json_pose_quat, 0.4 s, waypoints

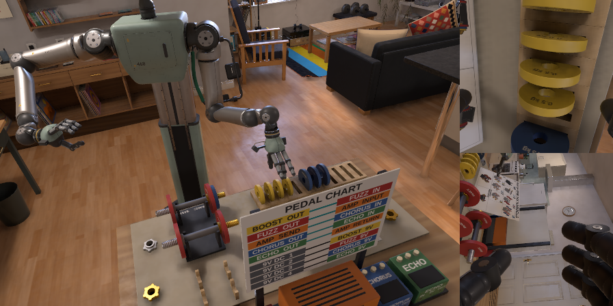R 440 -276 370, 18 98 4, -1 -4 100, 45, tips 0 -32 145, 23 31 146, 0 31 146, -23 31 147. L 445 497 147, 32 10 -94, -89 -31 -34, 116, tips 0 68 145, 23 -98 133, 0 -66 147, -23 -102 129. Base. Camera 1453 372 980, -81 -5 -59, -1 100 -8
{"right": {"position": [0.440, -0.276, 0.370], "rotation": [0.068, 0.063, 0.691, 0.717], "gripper": 0.045, "thumb": [0.000, -0.032, 0.145], "index": [0.023, 0.031, 0.146], "middle": [0.000, 0.031, 0.146], "ring": [-0.023, 0.031, 0.147]}, "left": {"position": [0.445, 0.497, 0.147], "rotation": [0.137, -0.802, 0.572, -0.102], "gripper": 0.116, "thumb": [0.000, 0.068, 0.145], "index": [0.023, -0.098, 0.133], "middle": [0.000, -0.066, 0.147], "ring": [-0.023, -0.102, 0.129]}, "base": [0.000, 0.000, 0.000]}

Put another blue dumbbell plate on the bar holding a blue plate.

{"right": {"rotation": [0.068, 0.063, 0.692, 0.716], "gripper": 0.046}, "left": {"position": [0.395, 0.615, 0.131], "rotation": [0.147, -0.802, 0.569, -0.105], "gripper": 0.115, "thumb": [0.000, 0.067, 0.145], "index": [0.023, -0.103, 0.128], "middle": [0.000, -0.065, 0.147], "ring": [-0.023, -0.103, 0.129]}}
